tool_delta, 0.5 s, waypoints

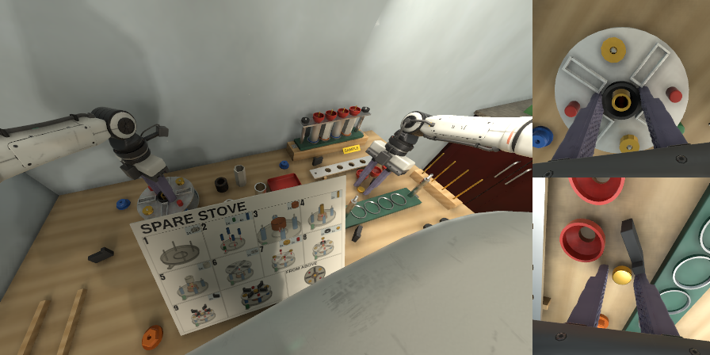R 361 525 412, -28 95 -14, 47 0 -88, 35. L -329 469 341, 0 100 0, 88 0 -47, 48. Base. Head -24 49. Camera 1367, 0 75 66, 100 0 0

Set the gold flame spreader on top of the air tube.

R498500494500500500465 L500500494500500500511 B500500500
